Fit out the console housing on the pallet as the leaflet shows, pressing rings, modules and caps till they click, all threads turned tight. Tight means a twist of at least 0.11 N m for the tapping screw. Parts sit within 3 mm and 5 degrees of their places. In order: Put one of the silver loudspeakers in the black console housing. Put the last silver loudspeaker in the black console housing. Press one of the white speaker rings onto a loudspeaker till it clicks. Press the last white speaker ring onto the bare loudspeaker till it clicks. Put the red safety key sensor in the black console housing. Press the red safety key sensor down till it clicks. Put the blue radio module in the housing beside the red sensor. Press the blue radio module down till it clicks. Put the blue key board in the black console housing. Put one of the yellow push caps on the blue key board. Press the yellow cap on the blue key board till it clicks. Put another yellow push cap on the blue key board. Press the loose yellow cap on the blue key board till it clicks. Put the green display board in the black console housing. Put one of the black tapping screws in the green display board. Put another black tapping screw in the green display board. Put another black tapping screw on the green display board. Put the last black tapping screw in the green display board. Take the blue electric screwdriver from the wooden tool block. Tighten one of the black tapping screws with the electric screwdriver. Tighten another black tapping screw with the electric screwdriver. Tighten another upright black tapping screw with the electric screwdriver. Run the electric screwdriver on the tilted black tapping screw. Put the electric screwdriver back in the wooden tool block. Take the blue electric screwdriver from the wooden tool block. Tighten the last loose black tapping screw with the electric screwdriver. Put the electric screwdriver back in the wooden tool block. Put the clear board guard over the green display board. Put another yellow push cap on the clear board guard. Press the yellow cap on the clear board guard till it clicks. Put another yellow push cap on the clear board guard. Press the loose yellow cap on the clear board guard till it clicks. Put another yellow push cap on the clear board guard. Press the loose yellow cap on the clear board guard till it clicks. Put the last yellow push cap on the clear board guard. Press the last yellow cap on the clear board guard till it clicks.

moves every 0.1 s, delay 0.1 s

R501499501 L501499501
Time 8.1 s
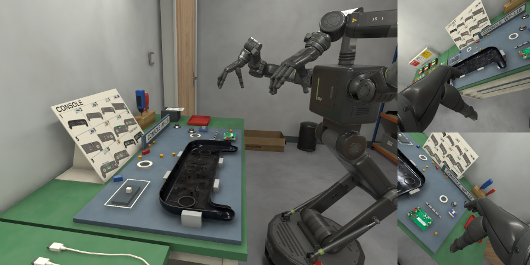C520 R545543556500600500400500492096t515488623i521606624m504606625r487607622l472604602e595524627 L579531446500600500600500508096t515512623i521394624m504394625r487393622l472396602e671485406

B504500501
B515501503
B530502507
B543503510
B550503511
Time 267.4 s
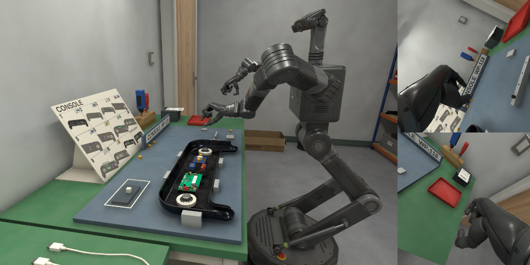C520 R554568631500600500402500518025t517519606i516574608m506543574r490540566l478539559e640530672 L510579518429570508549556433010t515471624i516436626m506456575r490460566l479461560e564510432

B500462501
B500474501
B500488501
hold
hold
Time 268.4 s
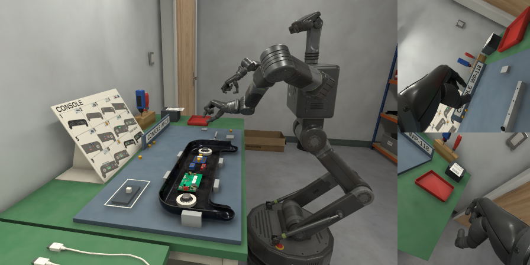C520 R556568645500600500401500517025t517519606i516574608m506543574r490540566l478539559e642530689 L513579531429570508549556434010t515471624i516436626m506456575r490460566l479461560e568510449

hold
L502501498501498497500t500498500i500502500
L503502497502495493500t500496499i500504499
L505503497503492489500t501490498i501510497m500500498r500500498l500500498
L506504496503490486500t500499500i499500500m499500500r499500500l499500500
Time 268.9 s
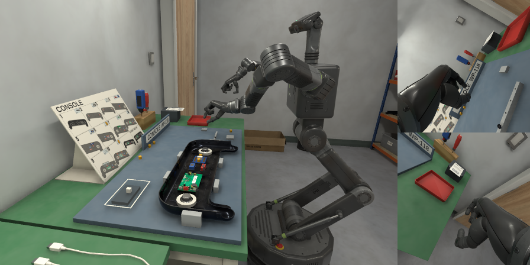C520 R556568645500600500401500517025t517519606i516574608m506543574r490540566l478539559e642530689 L514580531434575506555554437006t515468624i516439625m506456574r490460566l479461560e568510449

L507504495503489484500i499497501m499500500
L507504495503488484500m500500501r500500501l500500501
L507505495503488484500
L506505495503489484500
L506505494503489483500
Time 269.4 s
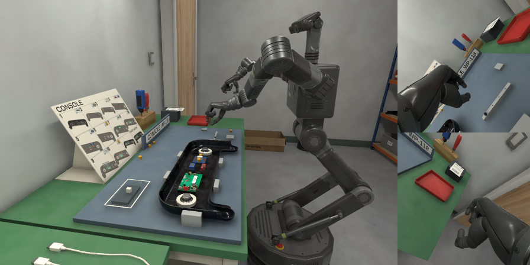C520 R556568645500600500401500517025t517519606i516574608m506543574r490540566l478539559e642530689 L518584528455590500579539453006t515468624i515439625m506456574r490460566l479461560e568504453

L506505493503488484500
L506505492503488484500
L506506492503488484500e502497500
L506508492503488484500e501500498
L506510493503489484500
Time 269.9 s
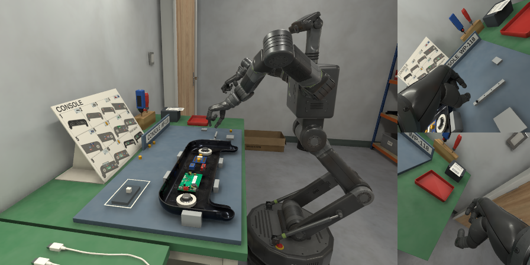C520 R556568645500600500401500517025t517519606i516574608m506543574r490540566l478539559e642530689 L521587525482598499595517472006t515468624i515438626m506456575r490460566l479461560e569499455

L504513495503492488500
L502515497502495493500
L501512498
L501504499500499499500
L501500499
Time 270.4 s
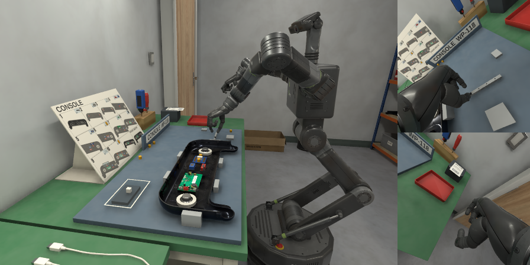C520 R555568645500600500401500517025t517519606i516574608m506543574r490540566l478539559e642530689 L523593523497600501598503482006t515468624i515438626m506456575r490460566l479461560e568501455

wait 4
L500499499
hold
hold
hold
L500500499
hold
hold
hold
L501505499
L500512498
L500516497
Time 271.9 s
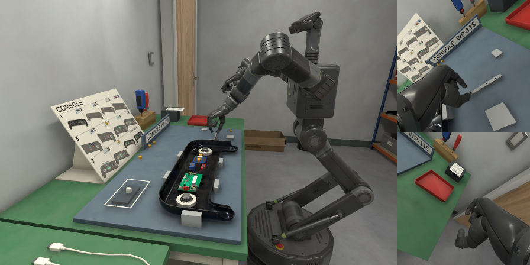C520 R556568645500600500401500517025t517519606i516574608m506543574r490540566l478539559e642530689 L523594523497600501598503482006t515468624i515438626m506456575r490460566l479461560e567501456

L500515497
L500511498
L500506499
hold
hold
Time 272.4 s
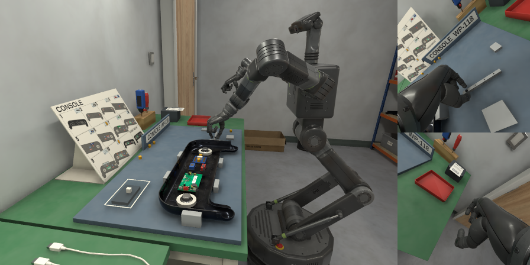C520 R555568645500600500401500517025t517519606i516574608m506543574r490540566l478539559e642530689 L523601522497600501598503483006t515468624i515438626m506456575r490460566l479461560e565506456

hold
Lt500495500i501505500
hold
Li501506500
Lt500496500i501505500
Lt500496500i500502500
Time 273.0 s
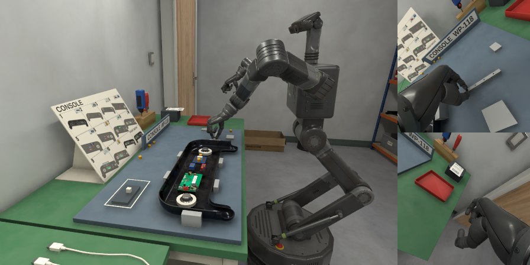C520 R556568645500600500401500517025t517519606i516574608m506543574r490540566l478539559e642530689 L523601522497600501598503482000t515464624i516443626m506456574r490460566l479461560e565506456

Lt500500499i500502499m500500499r500500499
Lt500500499l500500499
Lm500500498
Lr500500499l500500499
L501497499
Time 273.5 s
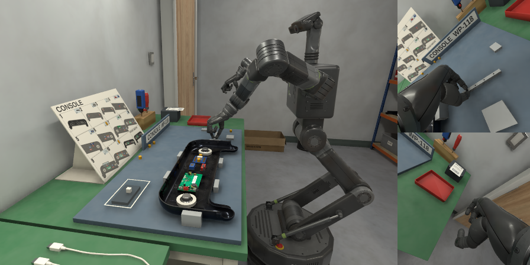C520 R555568645500600500401500517025t517519606i516574608m506543574r490540566l478539559e642530689 L523601522497600501598503482000t515464624i516444626m506456573r490460565l479461559e565506456

L501496499
L501495499
L500496499
hold
hold
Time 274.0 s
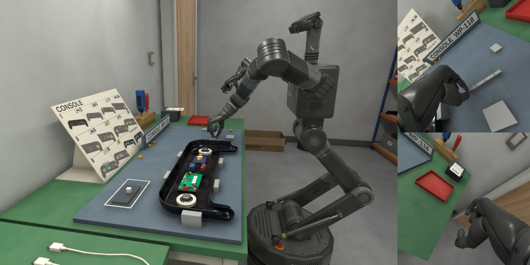C520 R556568645500600500401500517025t517519606i516574608m506543574r490540566l478539559e642530689 L523599522497600501598503482000t515464624i516444626m506456572r490460565l479461559e565505456

hold
hold
hold
L501501500
L501503500
L501503500
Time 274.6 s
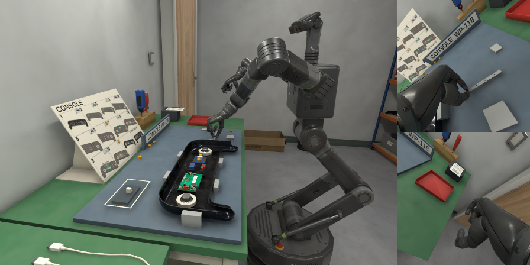C520 R556568645500600500401500517025t517519606i516574608m506543574r490540566l478539559e642530689 L523599522497600501598503483000t515464624i516444626m506456572r490460565l479461559e565505456

L500502499i500501500
hold
Lt500501500i500499500
Lt500502500
Lt500503500i500498500
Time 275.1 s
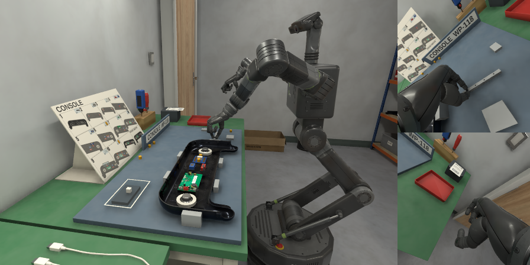C520 R556568645500600500401500517025t517519606i516574608m506543574r490540566l478539559e642530689 L523601522497600501598503482000t515464624i516444626m506456572r490460565l479461559e565506456

Lt500503500i500497500
Li499497500
Li499496500m500500501r500500501
Ll500500501
Lm500500501
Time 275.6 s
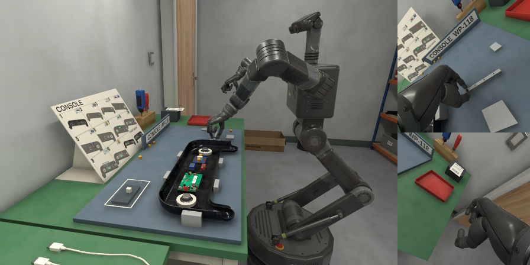C520 R556568645500600500401500517025t517519606i516574608m506543574r490540566l478539559e642530689 L523601522497600501598503482005t515468624i516440626m506456573r490460565l479461559e565506456

Lm500500501
L501498500
L501497500
hold
L500498499
hold
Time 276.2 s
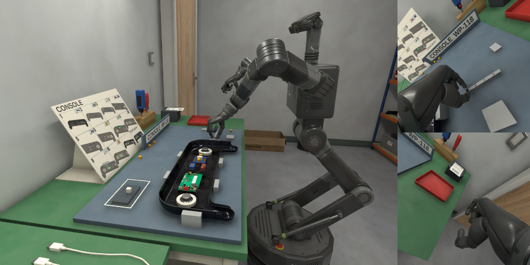C520 R556568645500600500401500517025t517519606i516574608m506543574r490540566l478539559e642530689 L523600523497600501598503483006t515468624i515439626m506456574r490460566l478461559e565506456

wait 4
L501501500
L501502500
hold
hold
hold
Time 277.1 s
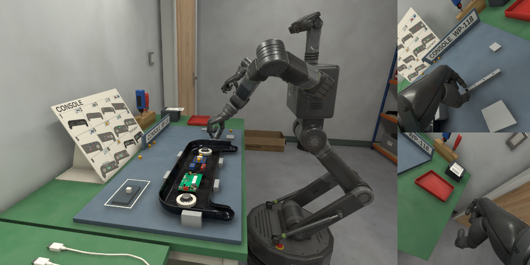C520 R556568645500600500401500517025t517519606i516574608m506543574r490540566l478539559e642530689 L523601523497600501598503482006t515468624i515439626m506456574r490460566l478461559e565506456

Lt500496500i501506500
hold
Li501506500
Lt500497501i501506500
Lt500497500i500501499
Lt500499500i500502499
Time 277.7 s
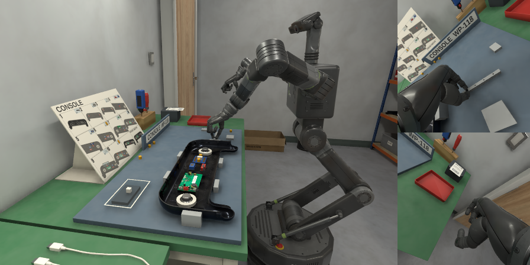C520 R555568645500600500401500517025t517519606i516574608m506543574r490540566l478539559e642530689 L523600523497600501598503482000t515464625i516444627m506456574r490460566l478461559e565506456

Li500504498m500500499
Lr500500499l501500499
Li501504499
Lm500500499
hold
